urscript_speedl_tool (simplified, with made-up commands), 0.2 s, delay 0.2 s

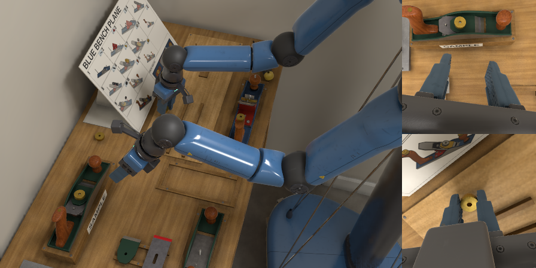R -118 1227 1035, -19 98 1, 64 12 76, 24. L -201 1059 690, -57 82 8, 43 21 88, 50. Base. Camera 1269, 0 80 60, 100 0 0

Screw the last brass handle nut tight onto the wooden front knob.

right: speedl(in_tool([-0.097, 0.188, -0.117, -0.05, 0.51, -1.52]), a=5)
right: rq_move(200)
left: speedl(in_tool([0.001, -0.003, -0.001, 0.00, 0.00, 0.00]), a=5)
left: rq_move(120)
set_base([0.000, 0.000, 0.00])
